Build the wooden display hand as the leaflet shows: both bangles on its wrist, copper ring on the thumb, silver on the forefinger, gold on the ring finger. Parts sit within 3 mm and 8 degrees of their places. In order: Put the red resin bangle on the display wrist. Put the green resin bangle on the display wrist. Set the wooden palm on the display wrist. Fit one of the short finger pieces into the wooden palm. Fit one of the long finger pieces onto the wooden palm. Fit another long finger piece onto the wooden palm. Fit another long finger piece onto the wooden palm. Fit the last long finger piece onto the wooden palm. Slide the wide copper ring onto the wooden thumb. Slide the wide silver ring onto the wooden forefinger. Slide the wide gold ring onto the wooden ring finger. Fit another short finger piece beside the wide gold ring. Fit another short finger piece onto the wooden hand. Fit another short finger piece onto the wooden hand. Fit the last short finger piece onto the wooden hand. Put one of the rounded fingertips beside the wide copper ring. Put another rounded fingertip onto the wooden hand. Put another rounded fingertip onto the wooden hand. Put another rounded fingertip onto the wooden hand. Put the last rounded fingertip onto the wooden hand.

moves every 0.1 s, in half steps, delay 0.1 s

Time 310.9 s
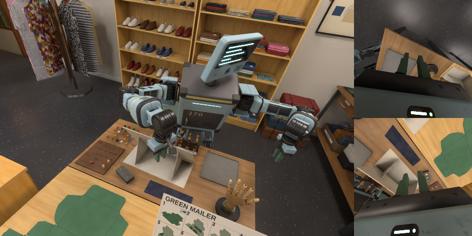C537 R491644374497600502424500435023e452606431 L647666399500600500486500401023e702628456

B496463450
B496465452
B497466454
B497468457
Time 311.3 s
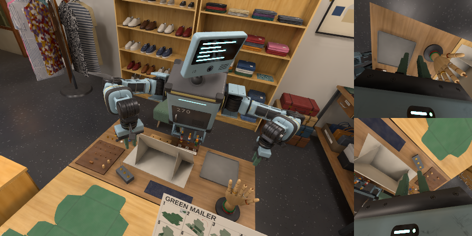C537 R457644390498600503415500447023e426606452 L614666391500600500472500404023e677628439

B497471460
B498474464
B498476469
B498480474
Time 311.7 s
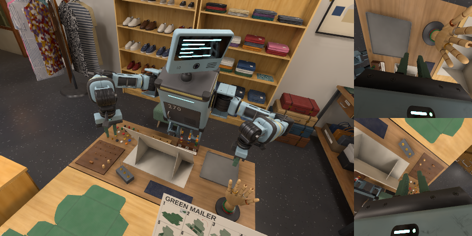C537 R432644406498600503410500457023e408606472 L588665388500600500461500408023e655628428

B499484478
B499488483
B500492489
B500496494
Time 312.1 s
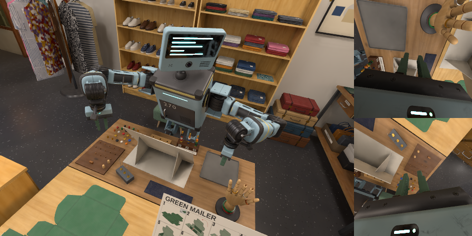C537 R419644415498600503407500463023e399606484 L575666388500600500455500411023e642627424

hold
hold
hold
hold
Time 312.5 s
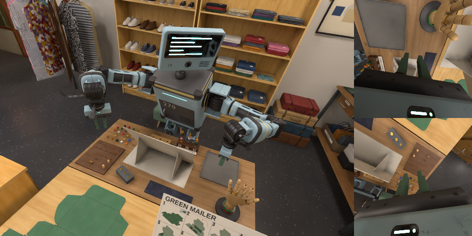C537 R419644416498600503407500463023e398606486 L574666388500600500455500411023e641627423

hold
R497518505
R493540511500502500500
R490568514498504500500
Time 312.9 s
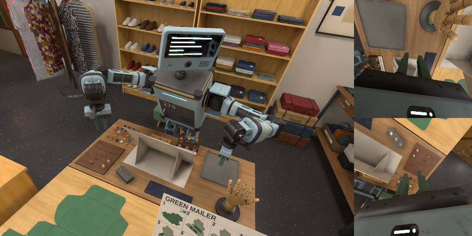C537 R418647417498600503407499463023e397607486 L574666388500600500455500411023e641627423

R490588516
R492600515499504498500
R496602509499504498500
R499604506498504500500
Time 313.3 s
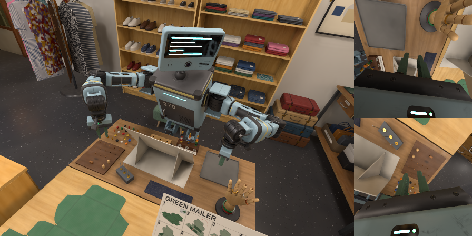C537 R416666420499600502406500466023e392616491 L574666388500600500455500411023e641628423

R499606504498504500500e493540504
R500604502498504500500
R500604502498506500500
R500602502
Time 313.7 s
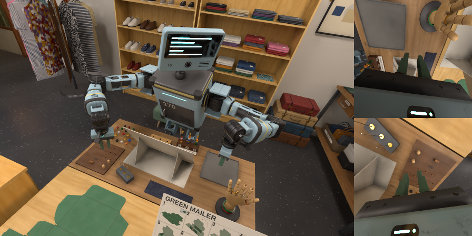C537 R416689420499600501405500469023e390625492 L574666388500600500455500411023e641628423

R500596500499504498500
R502578500
R500556500498502500500
R500528500
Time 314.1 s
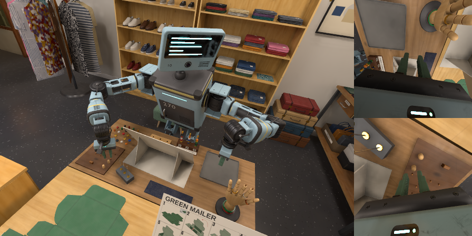C537 R416708420501600501404501472023e391635491 L574666388500600500455500411023e641628423

hold
hold
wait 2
R499516498
R497530497
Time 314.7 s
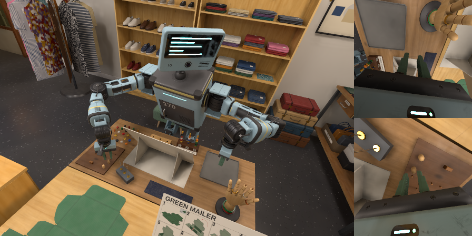C537 R416710420500600500404500472023e391637491 L574666388500600500455500411023e641628423

R498538500
R500534500
R500522500
hold
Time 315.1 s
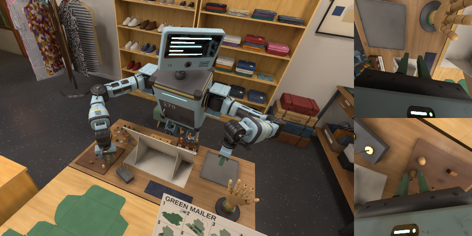C537 R415717420500600500404500472023e392641490 L574666388500600500455500411023e641628423

hold
hold
R500500500500500500477
hold
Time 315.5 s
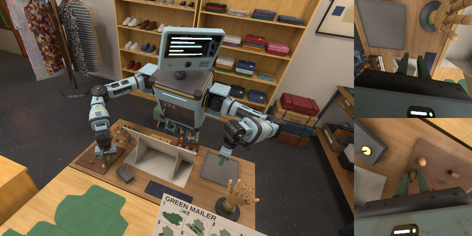C537 R415718420500600500404500472023e392641490 L574666388500600500455500411023e641628423

hold
hold
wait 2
R500480500
R498458500e496472501
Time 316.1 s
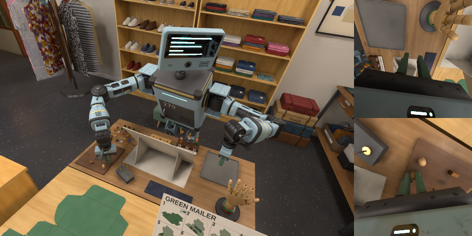C537 R415718420500600500404500472015e392641490 L574666388500600500455500411023e641628423

R498432500501498502500
R500416500
R502404500502496500500
R501402502
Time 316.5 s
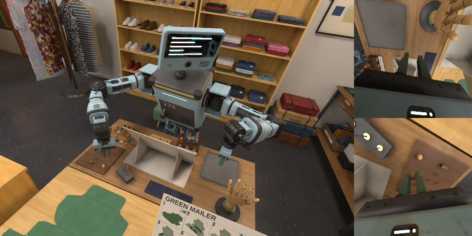C537 R415702420499600500404499471015e391634491 L574666388500600500455500411023e641628423

R501400502502496500500
R503402505
R505400505502498500500
R504402507502496500500e503450503
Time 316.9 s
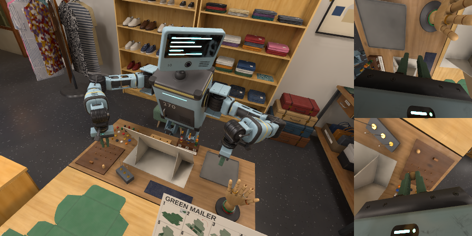C537 R416681421499600501405499469015e390625492 L574666388500600500455500411023e641628423

R508402510502496500500
R513404516502498500500
R519408523502498500500
R522418528504496501500
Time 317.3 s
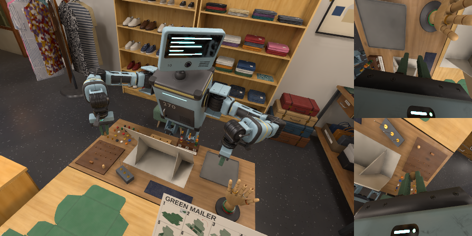C537 R418659424499600502406499466015e391615494 L574666388500600500455500411023e641628423

R518436525
R514458518
R506480508
R501494502
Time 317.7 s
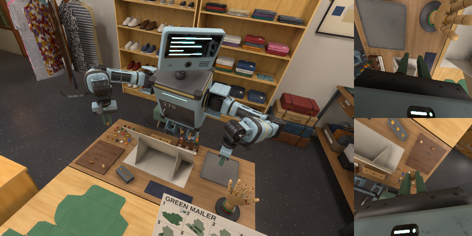C537 R422647429498600503406500465015e391609495 L574666388500600500455500411023e641628423

hold
hold
B500501501
B500504505
B500508511
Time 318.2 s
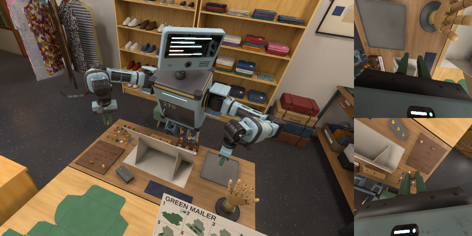C537 R422647429498600503406500465015e392608495 L574665388500600500455500411023e641628423

B501513517
B501517523
B501520528
B501523533
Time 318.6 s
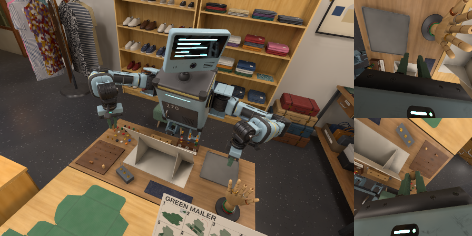C537 R433647420498600503409500459015e397608486 L587666388500600500460500408023e650628426

B501527537
B501530541
B500532545
B500534548
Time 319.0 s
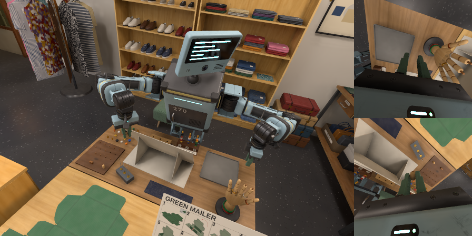C537 R456647404498600503414500449015e412608467 L612666391500600500471500404023e669628435

B501536549
B501537551
B501538552
B501538553
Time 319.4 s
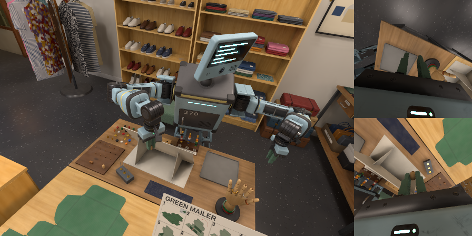C537 R488647388497600503423500436015e435608444 L645666398500600500486500401023e694628451

B500538552
B500537551
B501536550
B501534547
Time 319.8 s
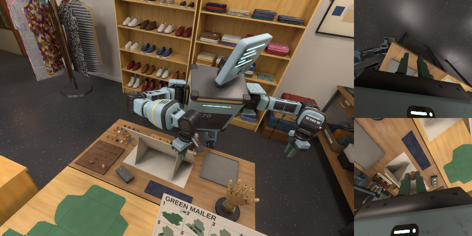C537 R524647377497600502434500425015e463608423 L677666412500600500502500400023e717628471

B501532544
B501529540
B500526537
R498500500 B500523532
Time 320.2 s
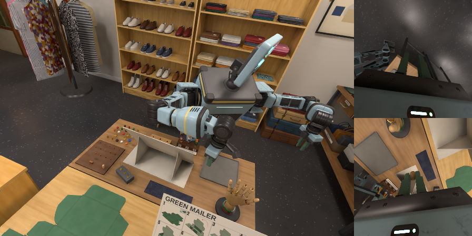C537 R555647372496600502444500417015e489608409 L702666427499600500515500401023e735628491

B501520527
B501516522
B501512517
B500507511
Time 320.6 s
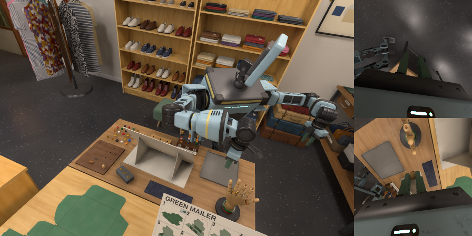C537 R574647371496600502451500413015e506608403 L716666437499600500522500403023e744628506

B500503505
hold
hold
hold
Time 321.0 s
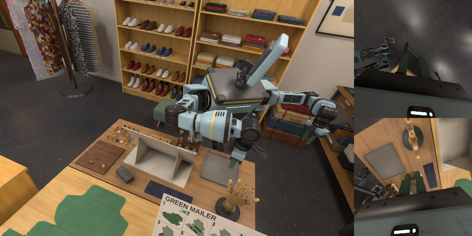C537 R576647371497600501452500412015e510608401 L718666439500600500524500403023e746628509

hold
R513498491
R526498480500498500500
R542498463500496502500
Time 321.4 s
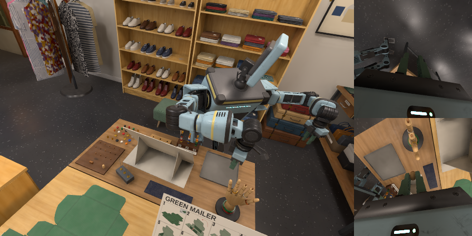C537 R578646369497600502452500412015e511608401 L718665439500600500524500403023e746628509

R556500452500496502500
R563504448500496502500
R560512449500494500500
R540522465500496500500
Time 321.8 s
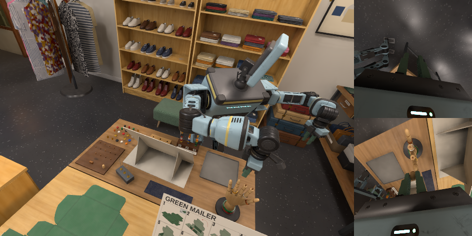C537 R590647359495600502455500411015e526608397 L718666439500600500524500403023e746628509

R519528484
R503518495
R500506498
hold
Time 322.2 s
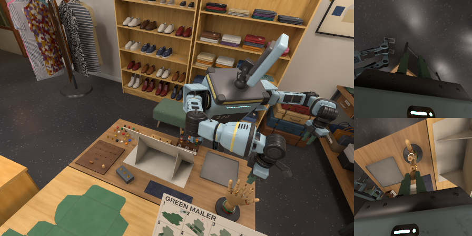C537 R594651356495600502456500410015e533610395 L718666439500600500524500403023e746628509

hold
hold
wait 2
R501510502
R501520504
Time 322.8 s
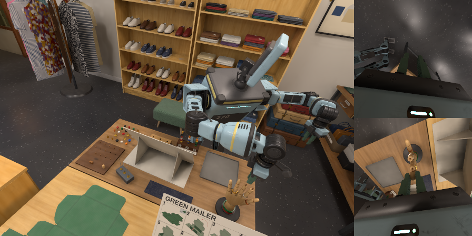C537 R594651356495600502456500410015e533610395 L718666439500600500524500403023e746628509

R499526504
R500526502500500498500
R498522500
R498518500
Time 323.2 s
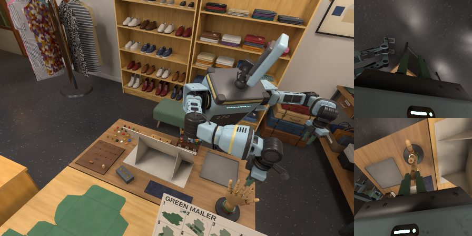C537 R594657356496600502456500410015e531612395 L718666439500600500524500403023e746628509

R500518502
R500518502
R500512500
hold
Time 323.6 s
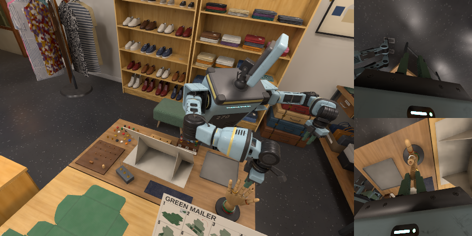C537 R594660356496600502456500410015e530614394 L718666439500600500524500403023e746628509

hold
hold
R500500500
hold
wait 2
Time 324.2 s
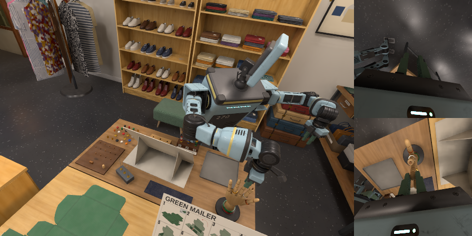C537 R594660356496600502456500410015e530614394 L718666439500600500524500403023e746628509

R500500500500500500510
R500500500500500500509
hold
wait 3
R500480498
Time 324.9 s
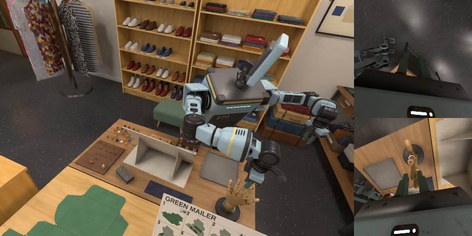C537 R594660356496600502456500410024e530614394 L718666439500600500524500403023e746628509

R498458501
R484442523500496500500
R469436542500492498500
R464448544499494498500
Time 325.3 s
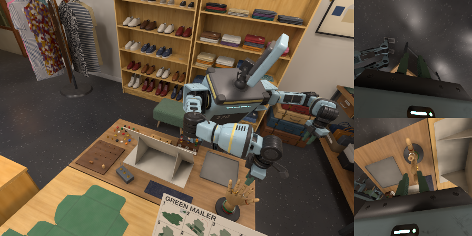C537 R592652358496600502457500410024e529611395 L718666439500600500524500403023e746628509

R470468536498496500500
R484486521
R497494505502498500500
R500500500
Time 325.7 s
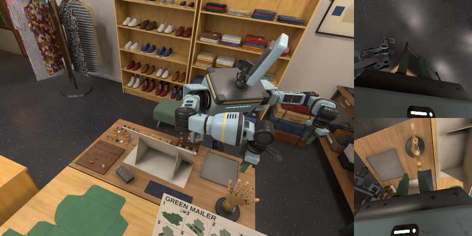C537 R586644366497600501461499408024e521608398 L718666439500600500524500403023e746628509

hold
hold
B500498497
B499494491
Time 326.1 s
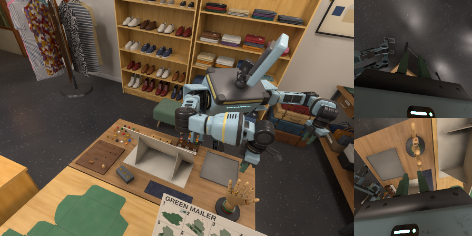C537 R586644366497600501461500408024e521608398 L718666439500600500524500403023e746628509

B499489485
B499485479
B498481474
B498478468
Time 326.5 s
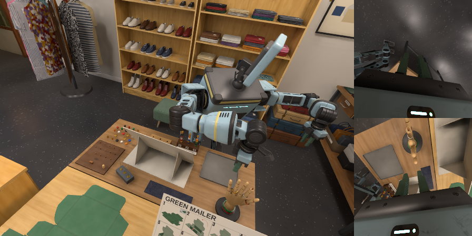C537 R577644366497600502457500410024e512608400 L711666433500600500520500402023e742628502

B497475463
R498500500 B497471459
B496468455
B496467452
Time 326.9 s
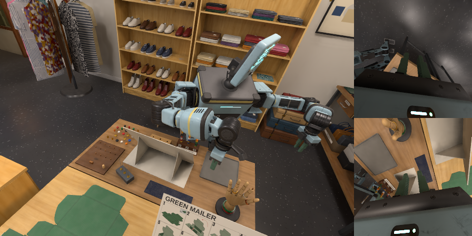C537 R551644367497600502448500415024e491608409 L692666420499600500509500400023e730628485

B495465449
B495463447
B495463446
B496463446
